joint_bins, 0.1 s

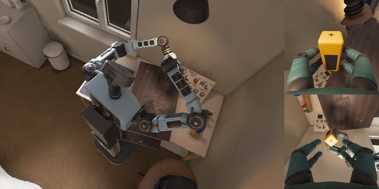R joints 136 48 -85 117 106 -100 -34, 401 -144 1500, 51 0 -86, -22 97 -14, 50, tips 19 -33 131, 19 33 131, -19 34 131, -19 -33 131. L joints 80 9 -59 71 118 -73 9, 465 -143 1399, -29 -84 -46, -75 50 -43, 34, tips 19 25 130, 19 -25 131, -19 -25 130, -19 25 130. Torso joints 940. Base. Camera -213 -326 2448, 35 21 -91, 66 -75 8

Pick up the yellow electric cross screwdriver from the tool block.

128 128 128 128 128 128 128 115 128 128 128 128 128 128 128 128 128 128 128 128 128 128 128 128 128 128 128 45 128 128 128 128 128 128 128 128 128 128 128 128 128 127 138 125
